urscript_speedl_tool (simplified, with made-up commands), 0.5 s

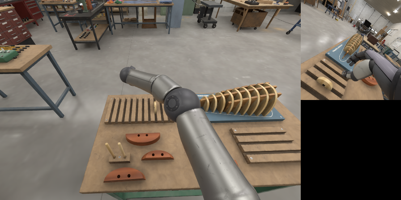R 31 444 501, 18 94 30, 98 -20 3, 26, tips 12 20 105, 20 59 105, 5 59 105, -8 34 55. Base. Camera 647, 0 72 69, 100 0 0

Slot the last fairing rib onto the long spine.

speedl(in_tool([-0.024, -0.017, 0.077, 0.00, 0.00, 0.00]), a=5)
rq_move(173)
set_thumb([0.000, 0.000, 0.000])
set_index([0.000, 0.000, 0.000])
set_middle([0.000, 0.000, 0.000])
set_ring([0.000, 0.000, 0.000])
set_base([0.000, 0.000, 0.000])
